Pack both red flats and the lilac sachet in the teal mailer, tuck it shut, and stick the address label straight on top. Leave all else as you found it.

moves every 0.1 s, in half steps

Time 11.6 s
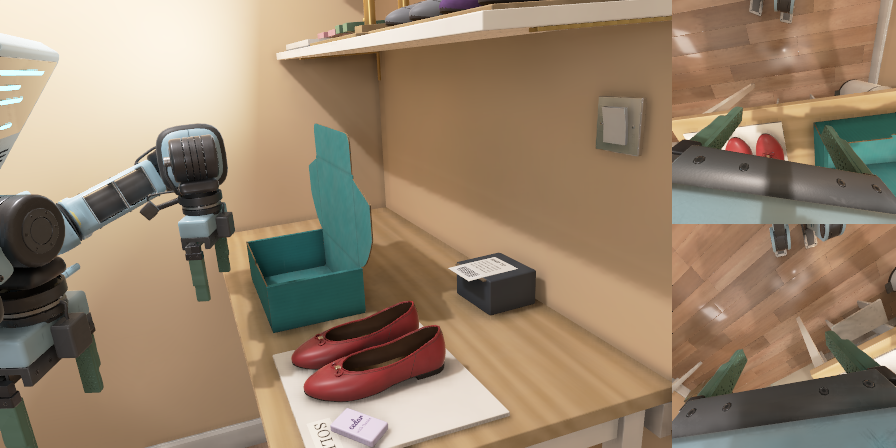C516 R419581372500600501509499600110e393539300 L439582460499600500508500600110e410540530

hold
B501501502
B502505506
B503511511
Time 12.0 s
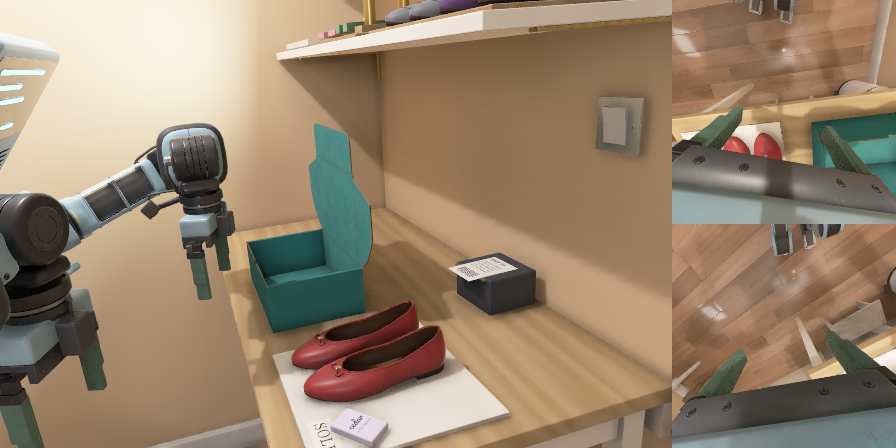C516 R420581374500600501508499600110e394539301 L439582463499600500507500600110e410540531

B505517516
B507522522
B509526527
B510530530
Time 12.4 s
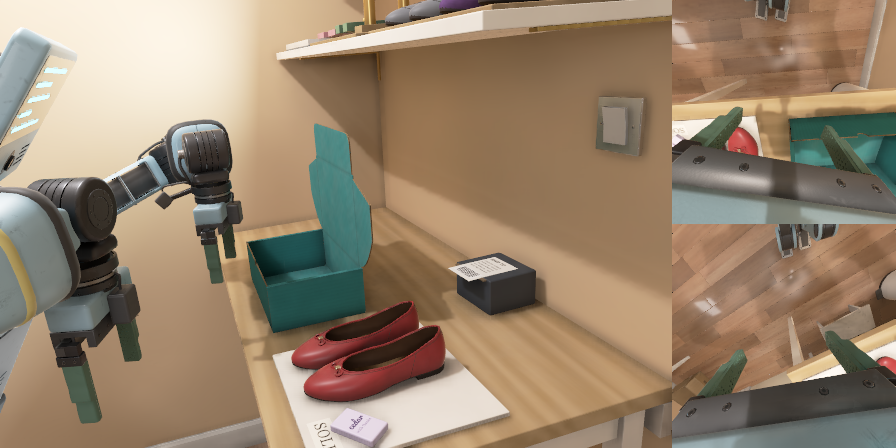C516 R427581390500600501501499600110e405539314 L440582480499600500500500600110e406540545

B510533533
B510535535
B511537537
B512538538
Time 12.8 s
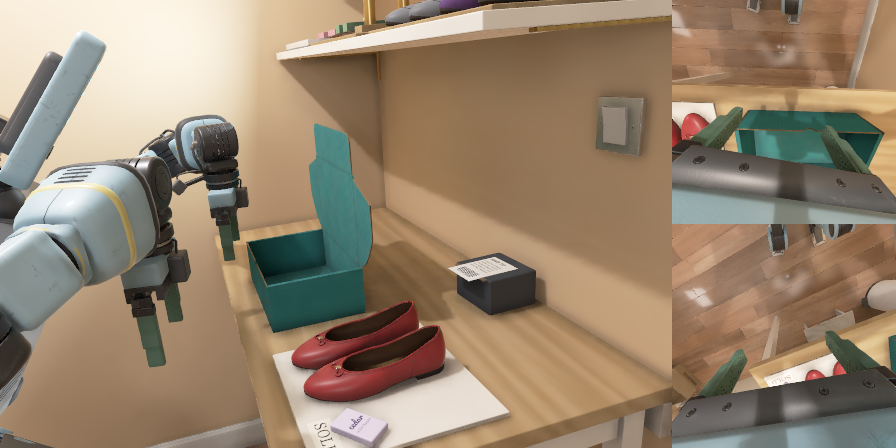C516 R435581417500600501490499600110e421539338 L438582508499600500490500599110e398540568

B511537538
B511536537
B510534534
B510531531
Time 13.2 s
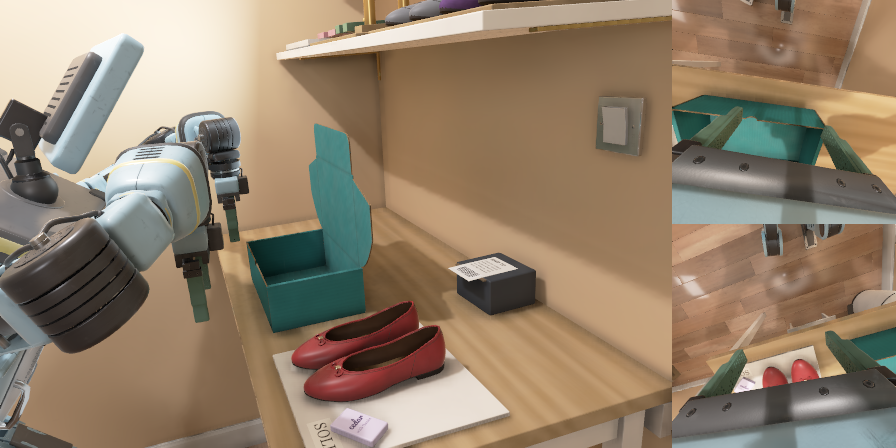C516 R440581444500600500480500598110e435539365 L434582535499600499479501598110e387540591

B509527528
B507523524
B506518519
B504513514
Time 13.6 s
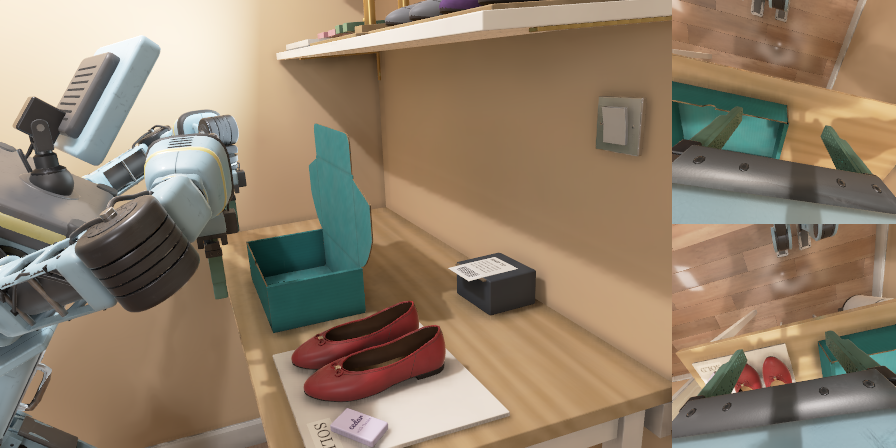C516 R442581461500600500473500596110e443539383 L429582551500600499472501596110e379540605

B503508508
hold
hold
hold
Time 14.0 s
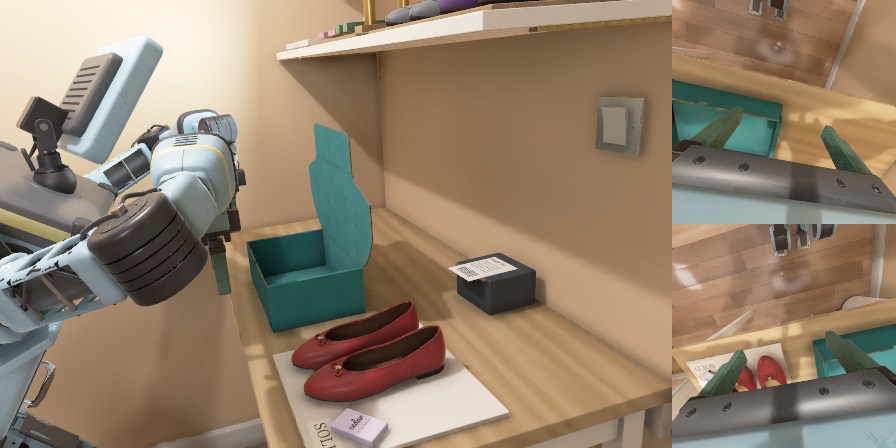C516 R442581463500600500472499596110e444539387 L429582553499600499472500596110e377540608

hold
hold
hold
hold
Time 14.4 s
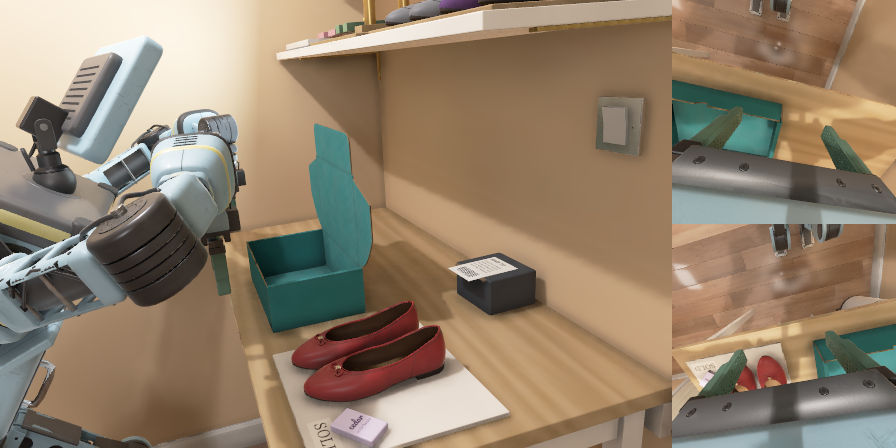C516 R442581463500600501472499596110e444539387 L429582553499600499472500596110e377540608

R526502498500500502480
R554506498499500504500
R580510496499500504500
R596512493499498504500e510516513
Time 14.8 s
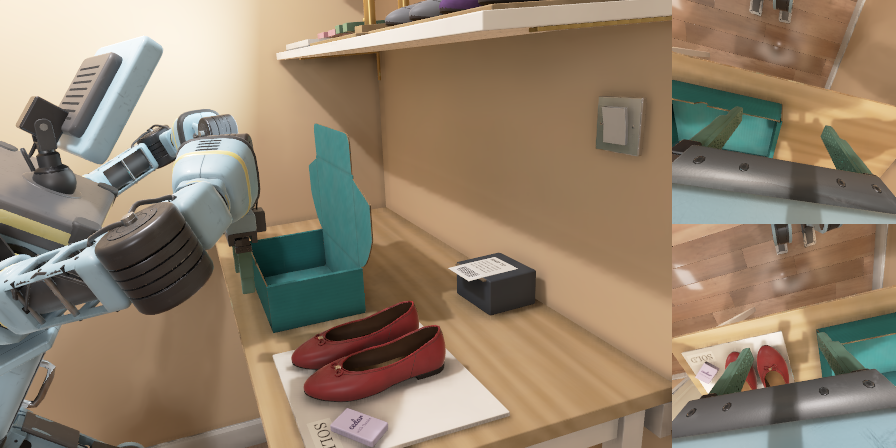C516 R455583463497600500472499596090e445541387 L429582553499600499472500596110e377540608

R604512492497498507500e511512517
R606512494e514512526
R608512493499500504500e515512532
R608514493499500506500e517508542
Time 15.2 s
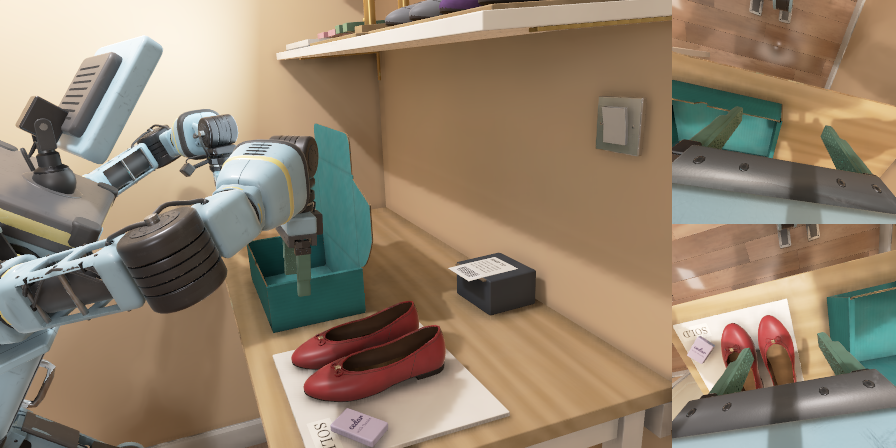C516 R478585461492600498472499596090e448544392 L429582553499600499472500596110e377540608

R609518495497500507500
R607520498497500505500
R593538500499498504500
R578554504499498504500
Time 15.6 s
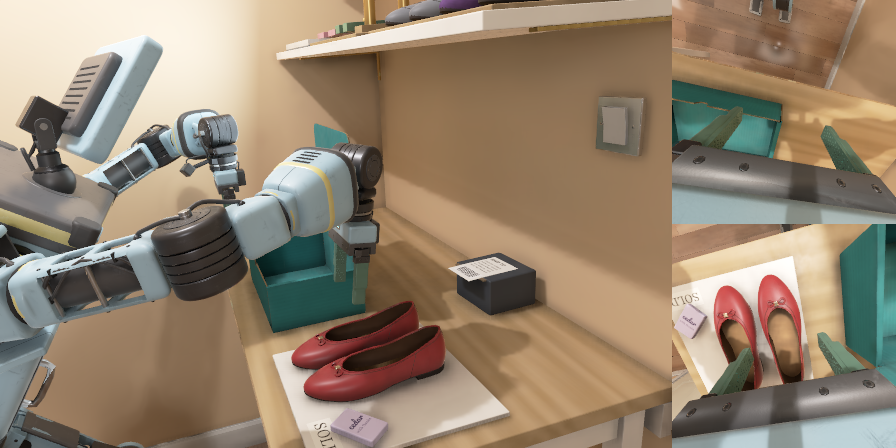C516 R499592460487599497471499596090e452547405 L429582553499600499472500596110e377540608

R554558506
R534550509
R517530505
R506510501500500500500
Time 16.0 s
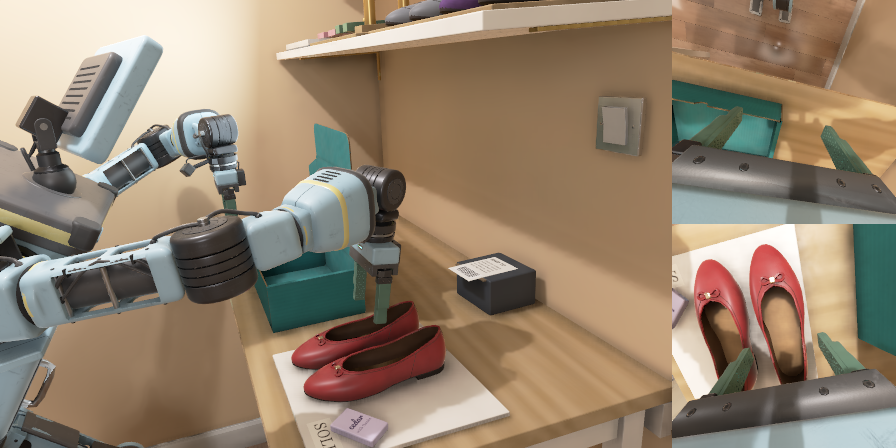C516 R505601461487599496471500596090e454553413 L429582553499600499472500596110e377540608

hold
hold
R498520500
R498540498
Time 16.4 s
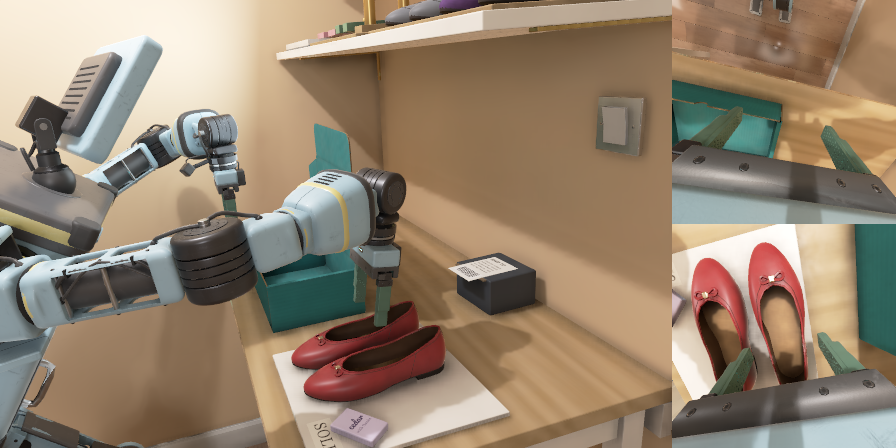C516 R505603461486599496471500596090e454553413 L429582553499600499472500596110e377540608

R495552497
R493552497500500500482
R493546497
R496536499
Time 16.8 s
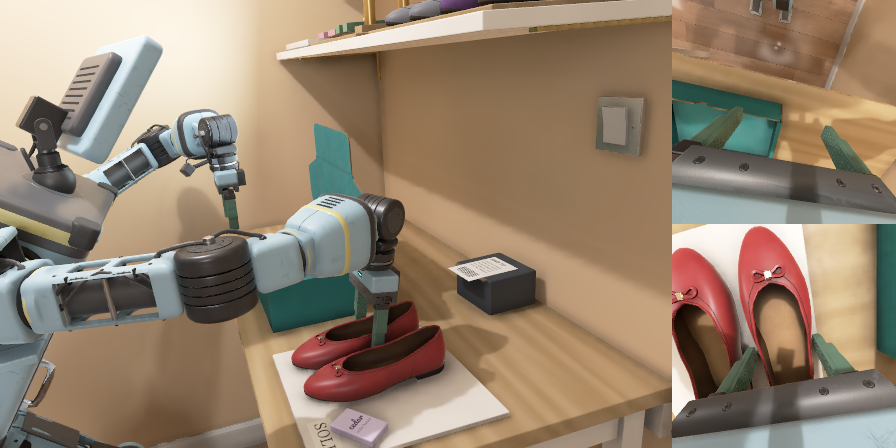C516 R504613461486599496471500596073e454559411 L429582553499600499472500596110e377540608

R498520498
hold
R500504500
hold
R500502500
hold
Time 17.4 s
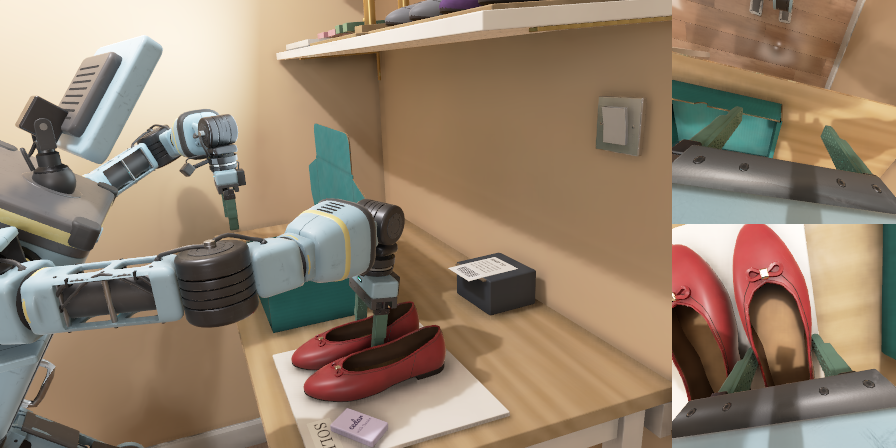C516 R504615461486599496471500596073e454560410 L429582553499600499472500596110e377540608

hold
R500502500500500500493
hold
hold
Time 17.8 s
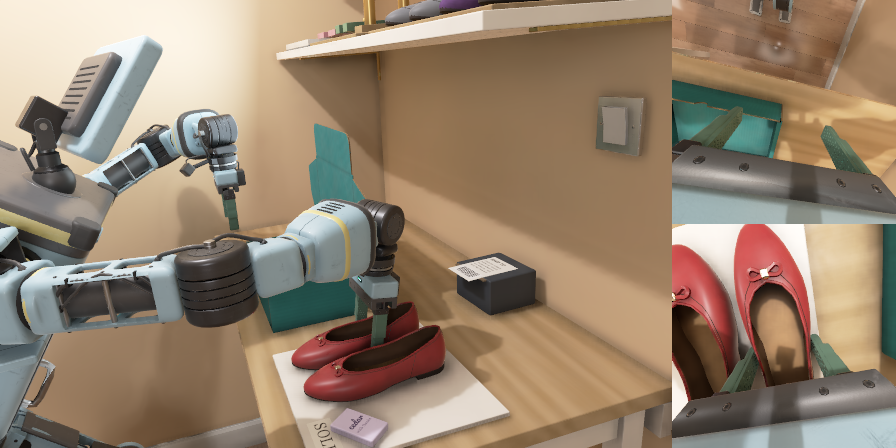C516 R504615461486599496471500596069e454560410 L429582553499600499472500596110e377540608

hold
R498488500500500500493 L501494506500496500493
R496464499 L502484514498488500500
R485436494500502498500 L504474524494480499493
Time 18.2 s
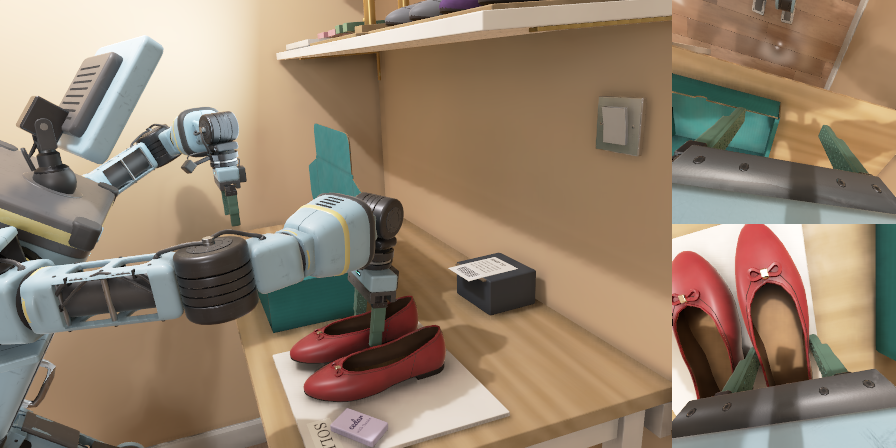C516 R503610460486599496471500596067e454558410 L429580555499600498466502594097e376539608

R466420491500506498500 L503466532493472497500
R452422493500514500493e488458459 L504460538494468499493e485496506
R446436502500524500504e488464463 L506458540494466499500e477490508
R448454516500532502500e490474475 L508460539491466497493e475488508
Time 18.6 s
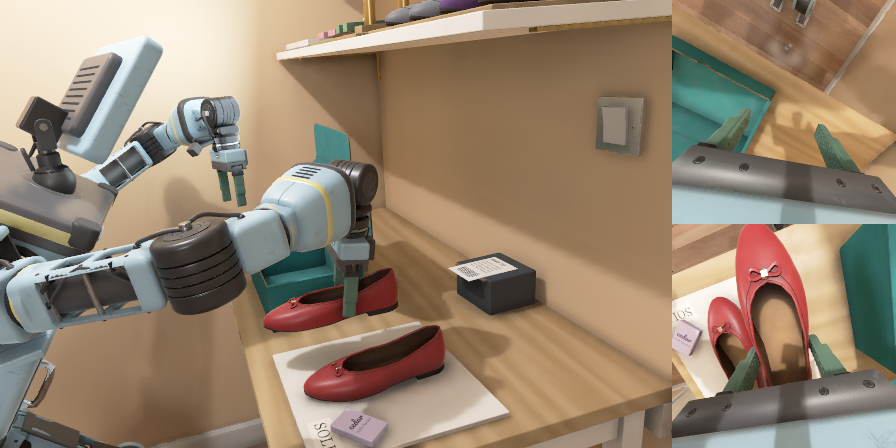C516 R493596460487599498484500599066e452550402 L431572563502600493445507583084e371538610

R454468529500536502500 L510460539491466497500
R460476541500538500504 L514466540492466499493
R461482547500536500500 L520472539492464499500
R463482548502536500500 L528478538494466499493
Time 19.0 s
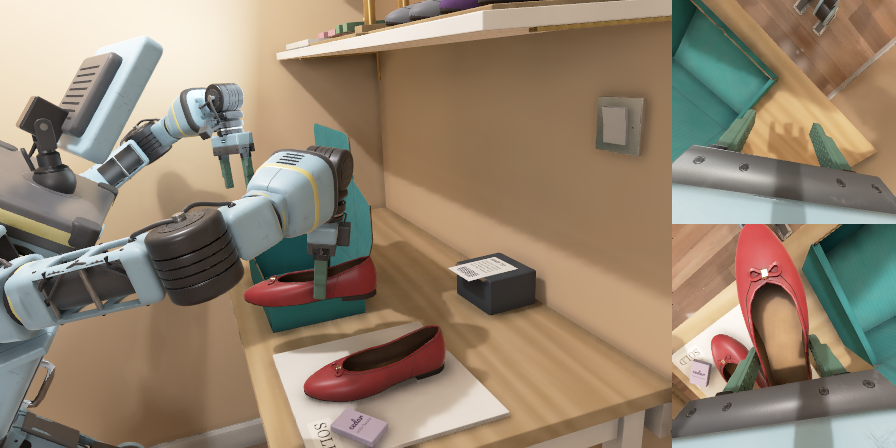C516 R484591469487599502511500599066e451547402 L434565572506599488425512565070e368537612

R463484548502536500500 L534484537494466499500
R467486550502536500500 L540492534493466497493
R471486551500536500500 L546498535493466497500
R478488554500536500500 L548500537492466499493e513496492
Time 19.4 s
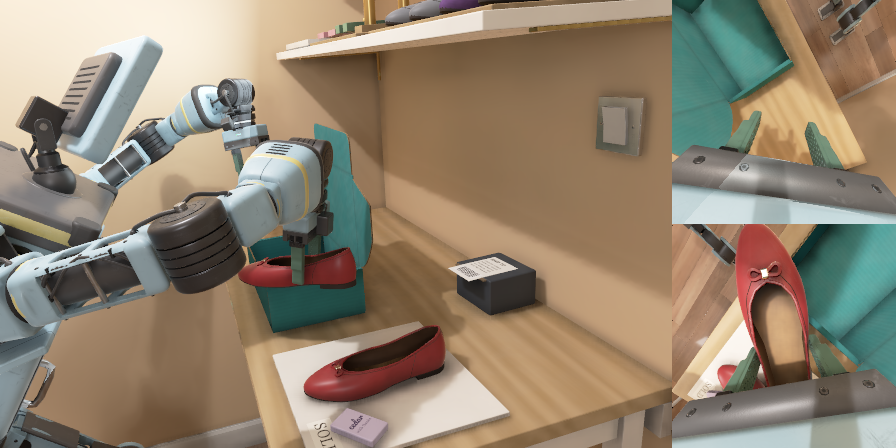C516 R477588480488599506538499593065e452545406 L443563580510598485412516544056e370537611

R487494557502536500500 L548500537491466497500
R495498559502538500500 L548498535493466497493
R500502563500536500500e502492550 L550500535494464499500
R504502564500536500500e498486553 L550502533493464497500
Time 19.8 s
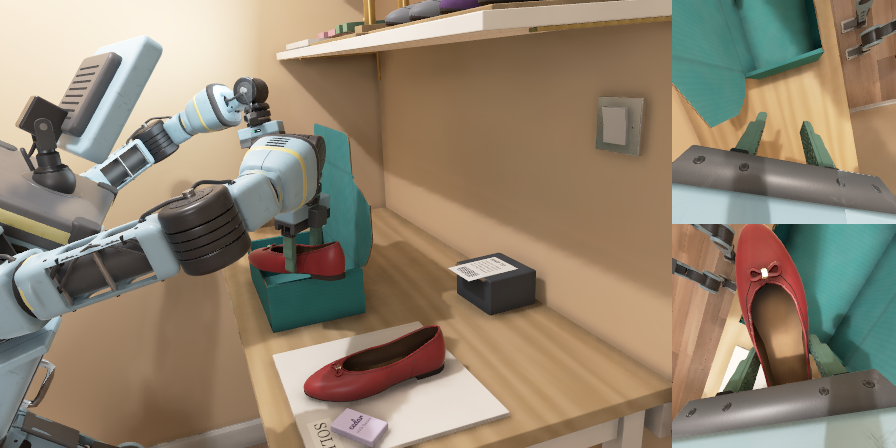C516 R476588493490599509561499579065e452543415 L454563587515597482403519518048e374536608

R506502564502536500500 L550502533493466497500
R504500564502536500500 L551500529491466497500
R504502562502536500500 L554498522491466497500
R504502562502536500500 L553500516494468499500
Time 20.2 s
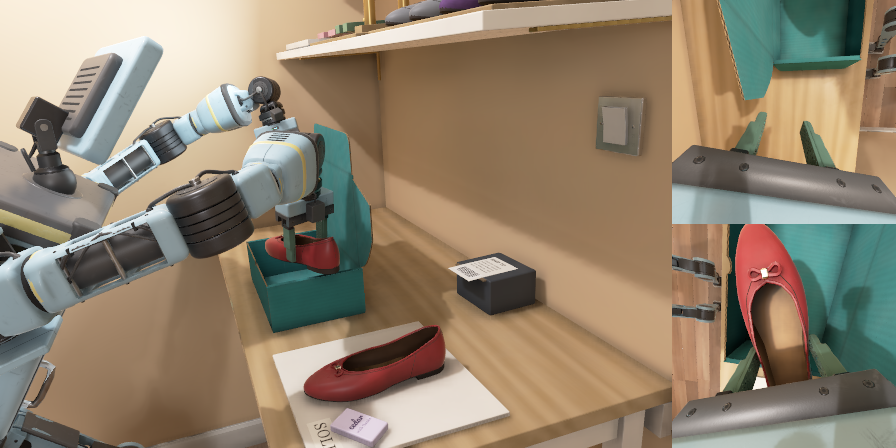C516 R477588506493599513580498559065e451542427 L465563593522596481402520492048e380537604

R506502562500536500500 L552500510494468499500
R506502562500536498500 L547500503496472499500
R503502560502534498500 L536500500496478499500
R502500550502528500500 L524500500498486498500
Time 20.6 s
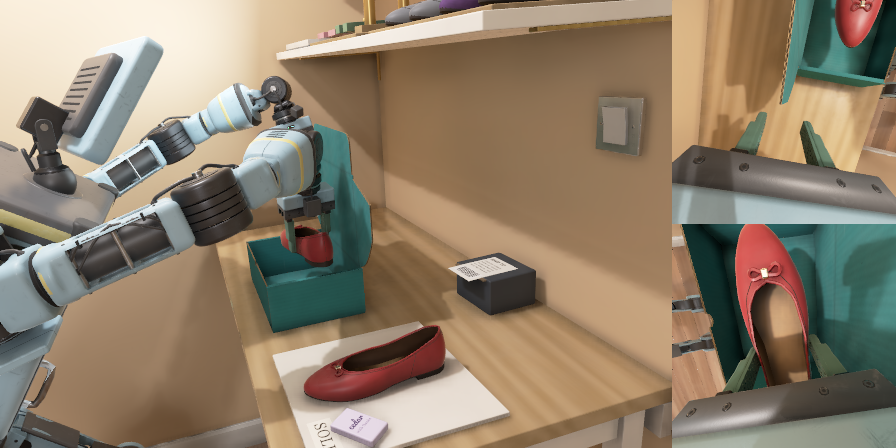C516 R478589519497599514593497537065e449542439 L474563594525595482406520473048e388536598

R504500540500522500500
R502500526500516500500
hold
hold
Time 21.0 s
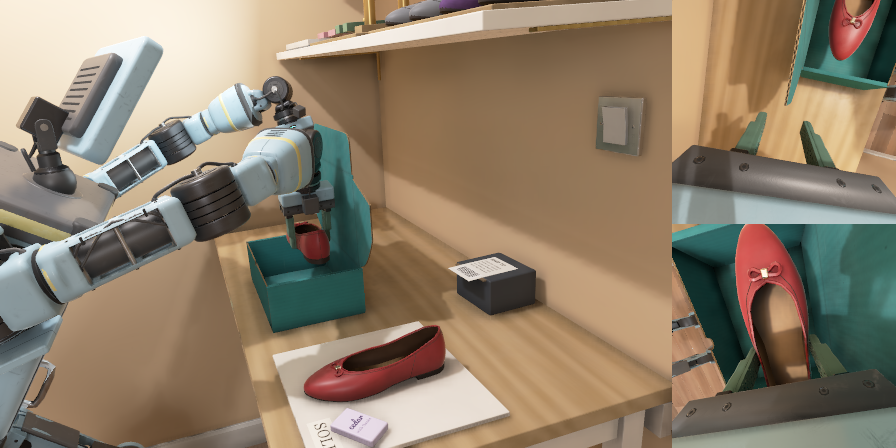C516 R478589524498599514596498528065e447542446 L475563595526595483406521472048e389536598

hold
hold
R511522506501498494500 L500500500
R520548509502498490500
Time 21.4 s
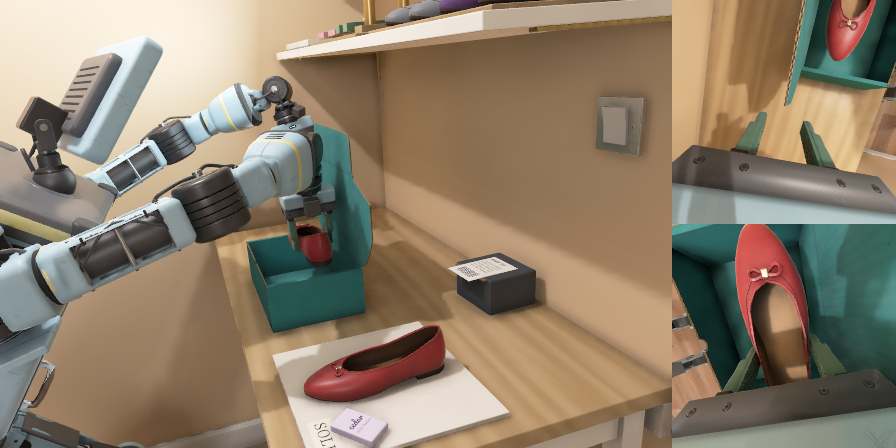C516 R480592525501599515596495529065e447543446 L474563594526595483406521472048e388536598

R519568507504498489500
R517572505504500489500
R513574504503500493500
R507570503
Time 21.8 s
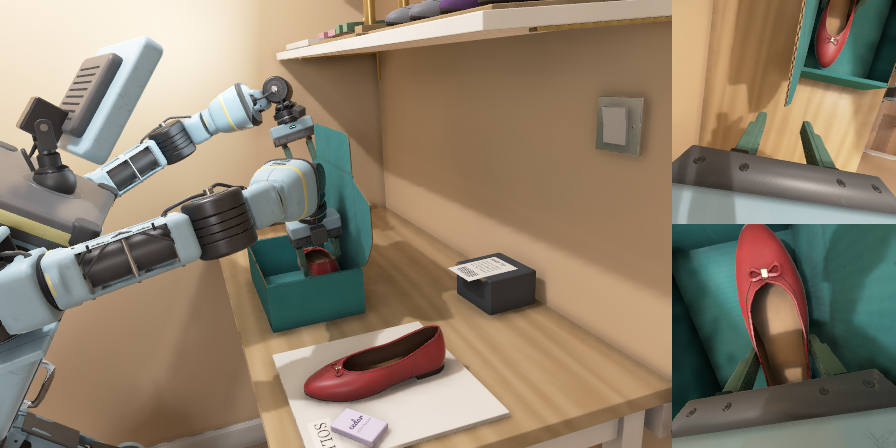C516 R483608526507598517595488529065e450550445 L475563594526595483406521472048e389536598

R502560500
R502546500500500500513
R502524500
hold
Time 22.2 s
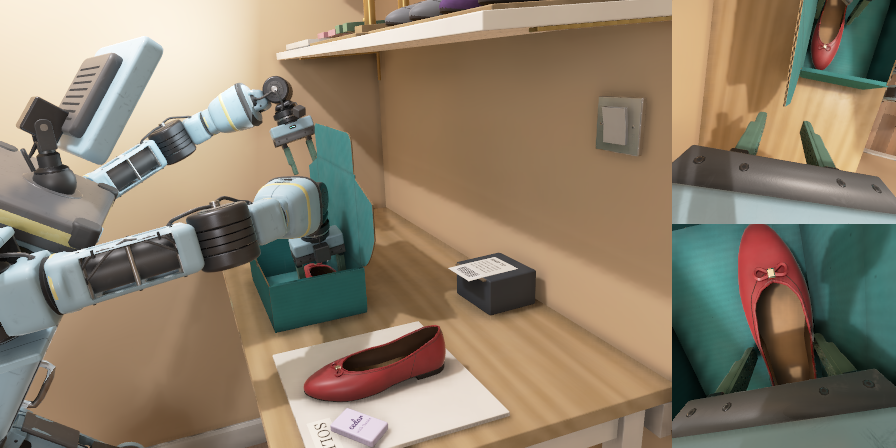C516 R483616526507598517595488529078e450555445 L475563594526595483406521472048e389536598

hold
hold
hold
R498474500
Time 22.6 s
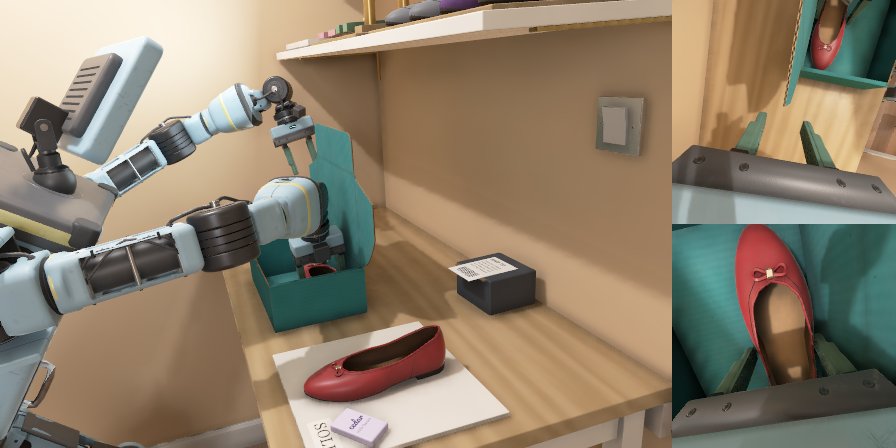C516 R483616526507598517595488529078e450555445 L475563594526595483406521472048e389536598

R498444500e496466499
R493418495e493448491
R488408488500496500512
R484410474498486500500
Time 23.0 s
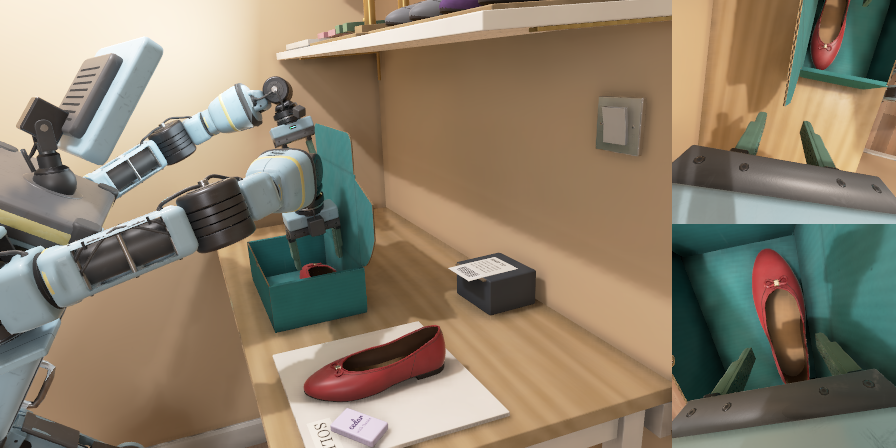C516 R481598524507598518594488531090e449546443 L475563594526595483406521472048e389537598

R484420460498474500500
R491448445498466500500
R505474430496464503500
R514492421496464503500
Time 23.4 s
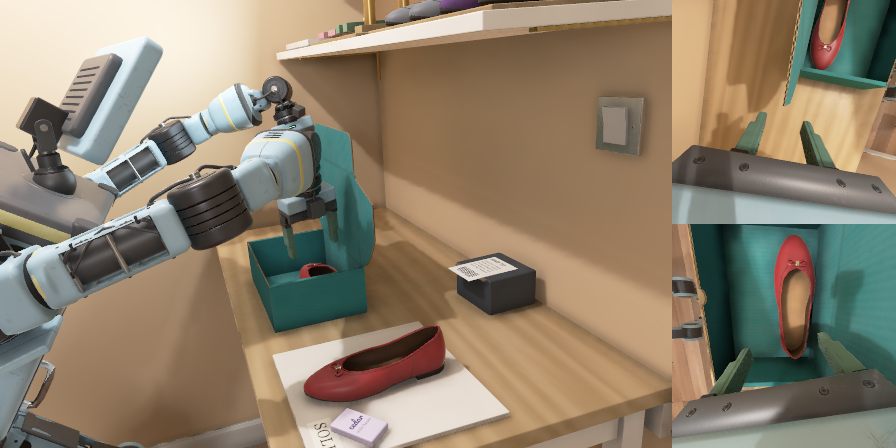C516 R481588511502599516584490553090e450541433 L475563594526595483406521472048e389536598

R518498418496462503500
R517500416496462503500
R517498416496462503500
R518498418498462502500
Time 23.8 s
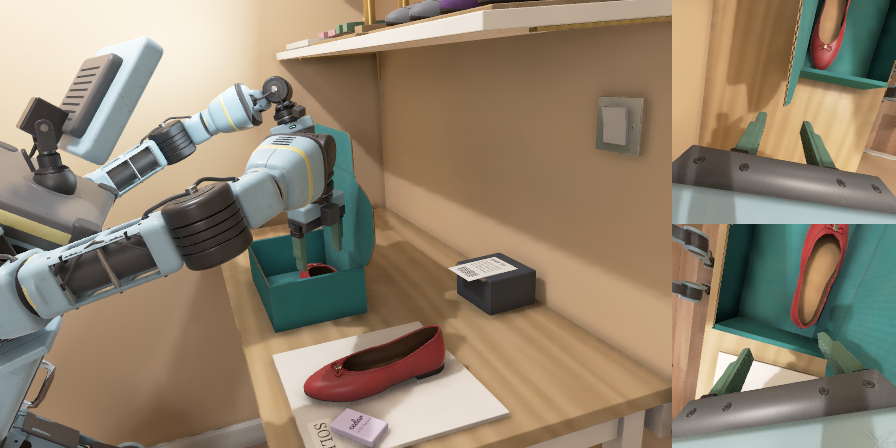C516 R485588493496599514566492575090e452543419 L475563594526595483406521472048e389536598

R518498418498462502500
R519498416496464501500e496500448
R522500418496464501500
R526504421496462501500
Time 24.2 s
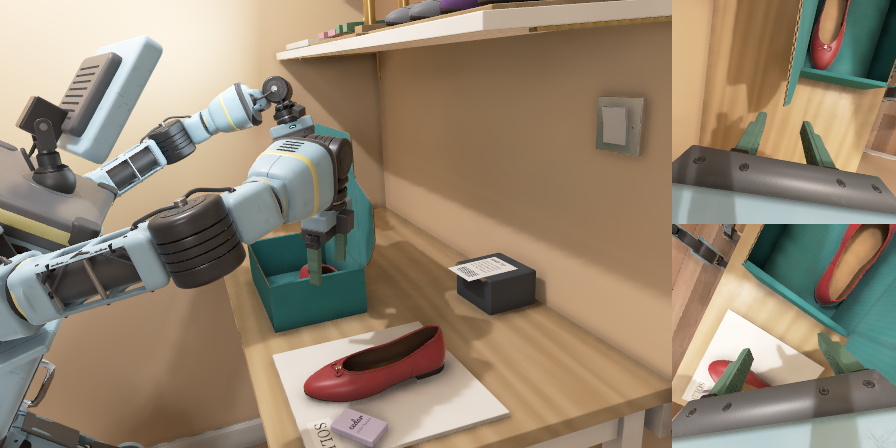C516 R489588476492599511543494590090e451544407 L475562594526595483406521472048e388536598

R532510422496462503500
R539512425496462503500
R541514427496462503500
R542512429496462501500
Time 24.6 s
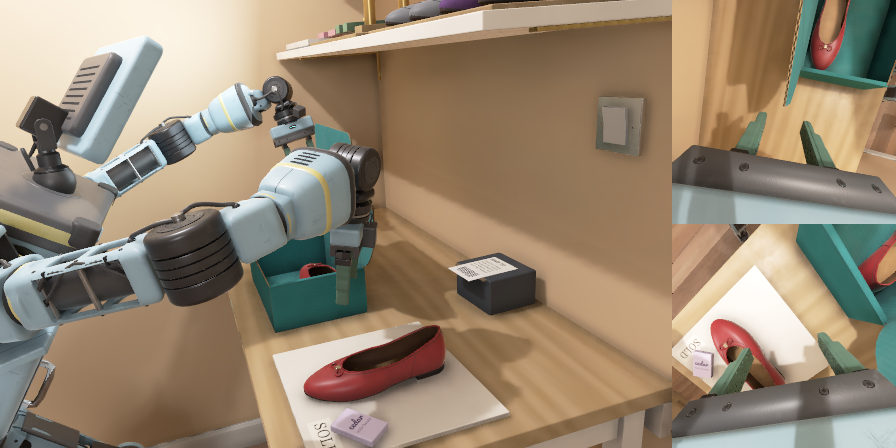C516 R497590459488599505516497599090e451547401 L475563594526595483406521472048e388536598

R543512426498464500500
R541514427498464500500
R541516427496462501500
R540520435496464501500
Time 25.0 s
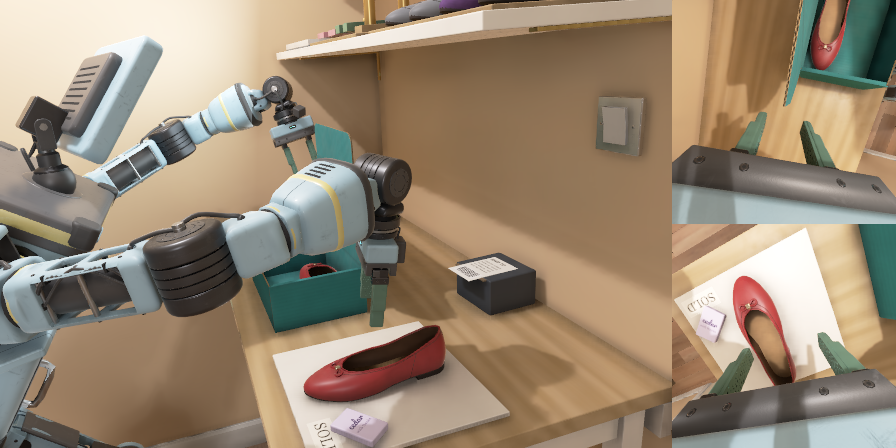C516 R506593444487599500488499599090e451549399 L475563594526595483406521472048e388536598

R536526448496466503500
R529538465498474500500
R522542484498482500500
R511528494
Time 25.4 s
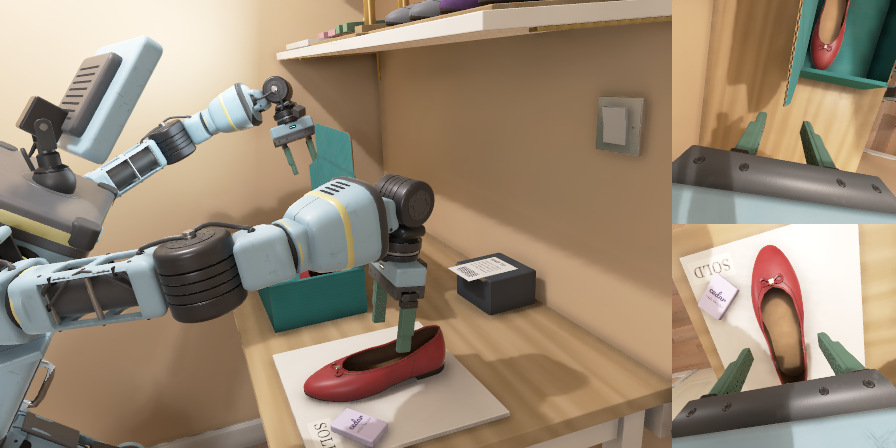C516 R512601437486599496471500596090e452553402 L475563594526595483406521472048e388536598

hold
hold
hold
R498518500e499502494
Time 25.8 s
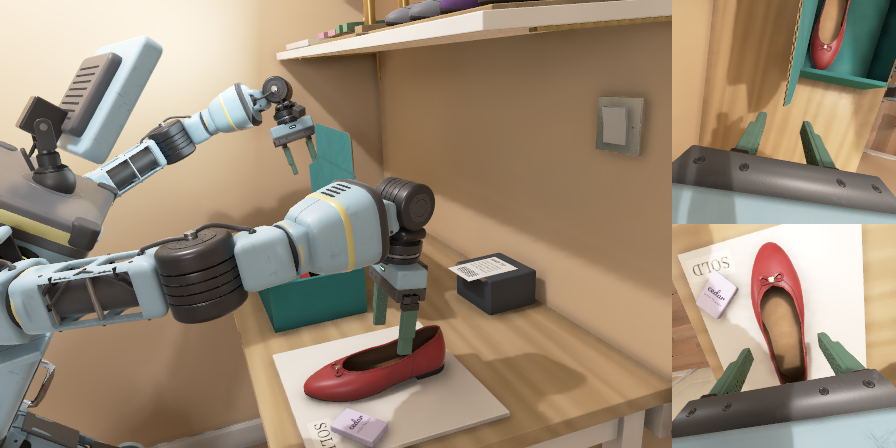C516 R512601437486599496472500596090e452553402 L475563594526595483406521472048e388536598

R496538499e498508488
R493550497
R492552499500500500482
R494546499
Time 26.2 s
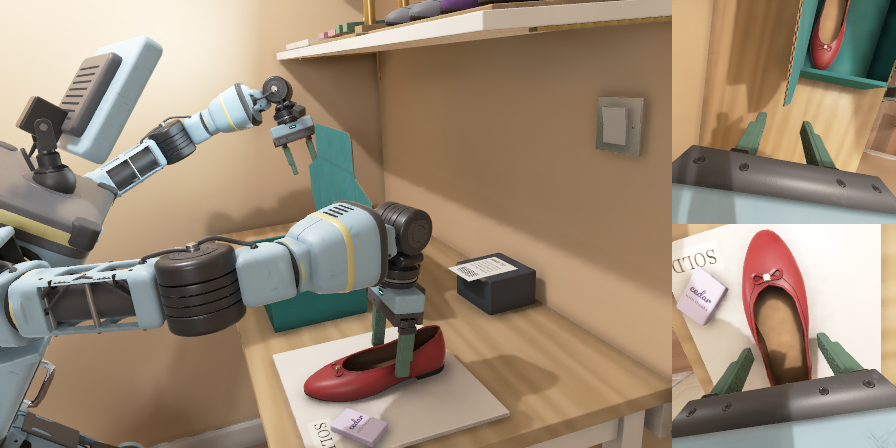C516 R511612437486599496471500596081e452557399 L475563594526595483406521472048e388536598

R496534499
R498520498
hold
R500504500
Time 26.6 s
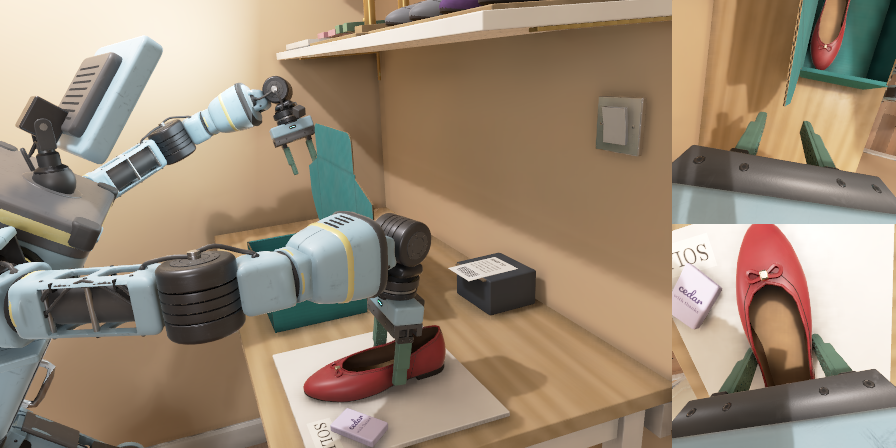C516 R510615437486599496471500596073e452559398 L475563594526595483406521472048e388536598

hold
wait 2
R500500500500500500493
hold
hold
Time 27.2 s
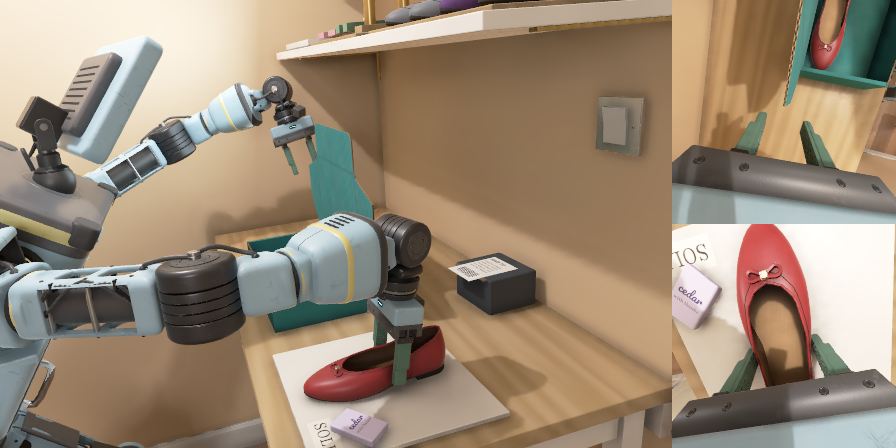C516 R510615437486599496471500596070e452559398 L475563594526595483406521472048e388536598

hold
R498488500500500500493
R496462499
R483434495
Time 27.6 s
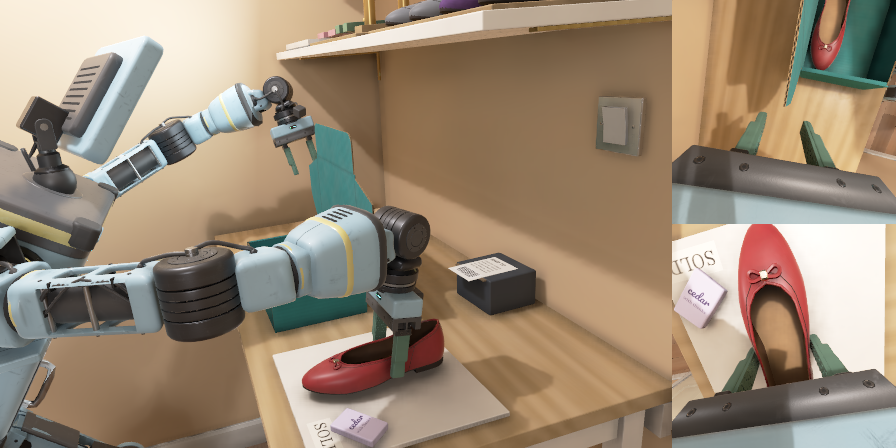C516 R510610437486599496472500596067e452557398 L475563594526595483406521472048e388536598

R462418492
R447422498500508500493
R440434517500520500504
R443454539500530500500
